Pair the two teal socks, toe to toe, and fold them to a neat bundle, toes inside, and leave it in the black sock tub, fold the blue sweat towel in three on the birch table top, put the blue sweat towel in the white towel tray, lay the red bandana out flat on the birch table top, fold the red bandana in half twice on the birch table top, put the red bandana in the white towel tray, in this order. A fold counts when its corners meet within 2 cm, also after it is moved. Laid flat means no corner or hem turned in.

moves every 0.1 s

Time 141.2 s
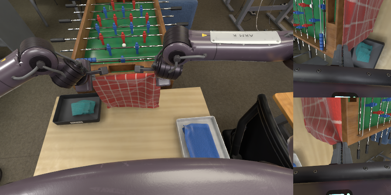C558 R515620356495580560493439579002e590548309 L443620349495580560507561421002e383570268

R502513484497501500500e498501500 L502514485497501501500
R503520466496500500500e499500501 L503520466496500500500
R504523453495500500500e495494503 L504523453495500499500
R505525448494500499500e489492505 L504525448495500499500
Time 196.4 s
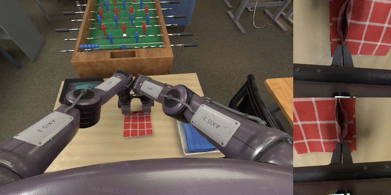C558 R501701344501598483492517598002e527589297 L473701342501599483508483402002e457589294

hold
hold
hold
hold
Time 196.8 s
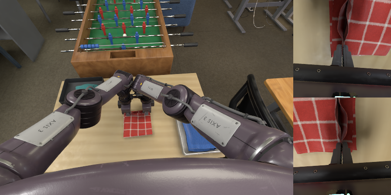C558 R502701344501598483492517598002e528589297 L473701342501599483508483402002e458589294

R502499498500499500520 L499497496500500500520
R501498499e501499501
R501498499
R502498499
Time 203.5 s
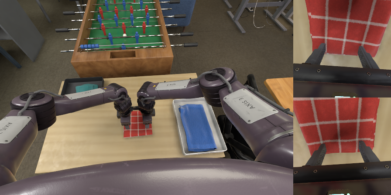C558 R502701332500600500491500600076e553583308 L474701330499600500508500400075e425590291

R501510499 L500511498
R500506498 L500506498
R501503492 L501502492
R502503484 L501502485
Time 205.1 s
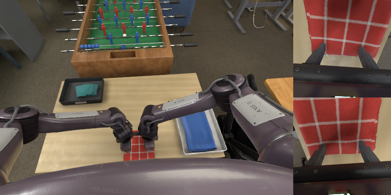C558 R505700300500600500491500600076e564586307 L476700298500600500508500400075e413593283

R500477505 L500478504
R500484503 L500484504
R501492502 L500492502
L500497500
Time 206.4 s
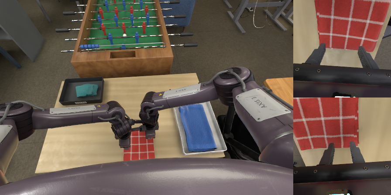C558 R506697312501600492491508599036e563582309 L476693300499600500508500400075e411591284

R502512514496500500500
R502512508498500500500
R501511502
R501510500
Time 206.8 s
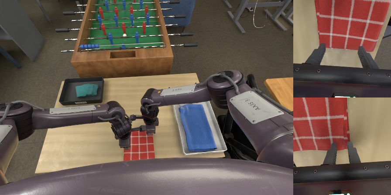C558 R506702316501599488491512599024e560585308 L476693300499600500508500400075e411591284

R500506499500500500500
R501502499500500500496
R501501500
R501500500500500500495
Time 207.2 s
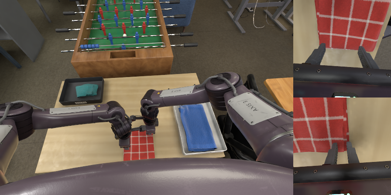C558 R506703317501599488491512599020e559586307 L476693300499600500508500400075e411591284

R501500501
R501500501500500500497
R501500501
hold
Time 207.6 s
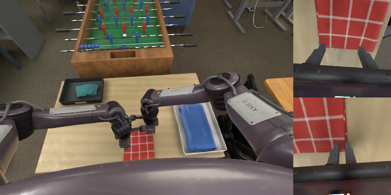C558 R506704317501599488491512599012e559586307 L476693300499600500508500400075e411591284

R500500500
hold
hold
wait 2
R501497499
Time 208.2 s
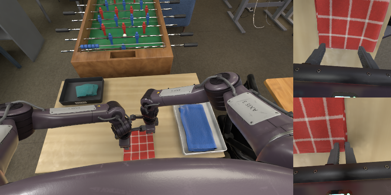C558 R506703317501599488491512599013e558586307 L476693300499600500508500400075e411591284

R501494499500500500522
R500490496502500500500
R498486491504500500540
R496483484506500500540
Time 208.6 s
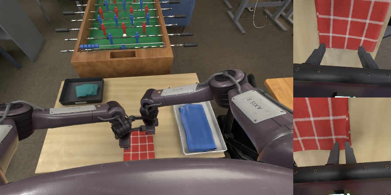C558 R506699315501600492491508599012e561584308 L476693300499600500508500400075e411591284

R496483478507500501540
R497487474506500501540
R499492474504500500540e504498500
R500497478502500500540
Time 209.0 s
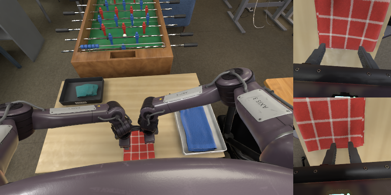C558 R504694304500600500491500600034e565582309 L476693300499600500508500400075e411591284

R500500485501500500540
R501501492500500500535
hold
R501500499
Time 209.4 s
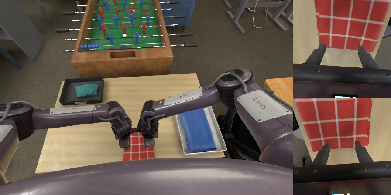C558 R505694301500600500491500600065e566583308 L476693300499600500508500400075e411591284

hold
hold
hold
R500503498 L500504498
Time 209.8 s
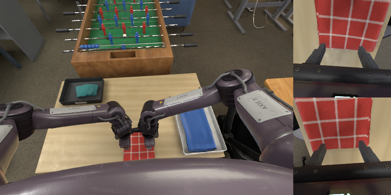C558 R505695301500600500491500600076e566583308 L476693300499600500508500400075e411591284

R500507498 L500509497
R501512497 L501515495
R501515497 L501518495
R500515498 L501518496
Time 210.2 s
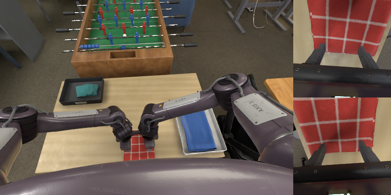C558 R505701301500600500491500600076e565586307 L476700298499600500508500400075e412593283

R500514498 L501515497
R500510499 L500510498
R501506498 L500506498
R501503494 L501503494
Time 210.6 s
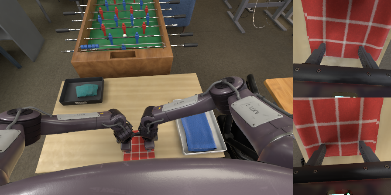C558 R504704301500600500491500600076e563588306 L476704298499600500508501400075e414595283

R502503488 L501502488
R503503479e501503499 L501502479e498502498
R503503473 L501502473
R503503476 L501502476
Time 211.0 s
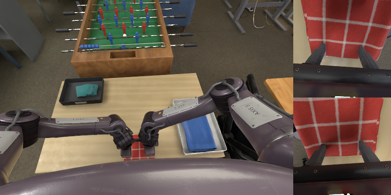C558 R505704292500600500491500600076e564589305 L477704290500600500508500400075e413596281

R503502482 L501501482
R502496489 L500496490
R502489495500500500492 L500489495500500500493
R501480495503500501500 L501479496503500501500
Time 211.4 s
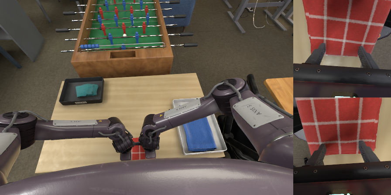C558 R506700289500600501491499600076e565589305 L477700287500600501508501400075e411596280

R501475489507500501489 L501474490507500502489
R502479478515500501500e496500500 L502480478515500503500
R503487468523501501485e485514493 L503487467523500505495e503509494
R504491462527501502500 L503491461526500506500e516514497
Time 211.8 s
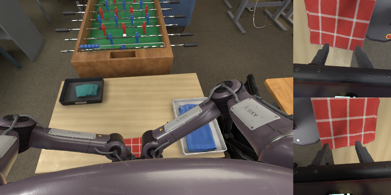C558 R507693278498596527492473596060e564591304 L478693276494596527507527404059e410597278

R503493462527500502500 L503493462526500505500e528516501
R501495471521499502500 L502495472521500504500
R500496481514500502500 L502496483515500503500
R502498491508500500500 L501498492507500502500
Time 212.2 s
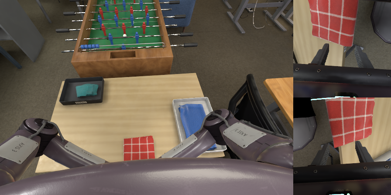C558 R507691268495585552493448585060e562608290 L479691266489585552505553415059e420604279

L500499498502500501500
hold
hold
R499505501503500501512 L500505501503500500512
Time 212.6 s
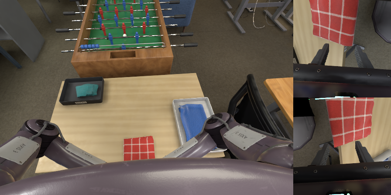C558 R508691268496584553492446584060e563610287 L479691265488584553505554416059e421604278

R499510503506500501500 L501510503506500501500
R498517506508500501500 L501517506508500501500
R498524507509500501500 L500524507509500501500
R499526507506500500500 L499526507506500500500
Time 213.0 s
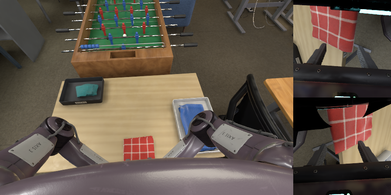C558 R506700271494577563493436577072e551609288 L479700269487577563504564423071e431606280

R499526506502500500500 L499526506502501500500
R499520510 L499520511
R499513514500500500500 L500513515500500500500
R500506515 L500506515
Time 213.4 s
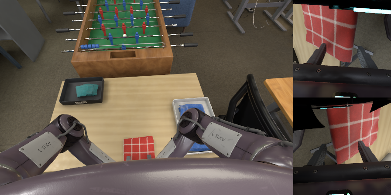C558 R506708276494576564493435576072e541606289 L479708274488576564504565424071e439606282

R499499512 L499499512
R500490506 L499490506
R501482500500500500460 L500482502500500500460
R500479499500500500460 L501479499500500500460
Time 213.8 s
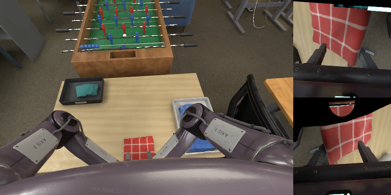C558 R506703279494577564493436576072e544604292 L478702277488576563504564423071e436603284

R500481499500500500460 L500481498501500500460
R501487498501500500460 L500487498
R501493497501500500460 L501493497
R500495495500500500462 L501495495500500500460
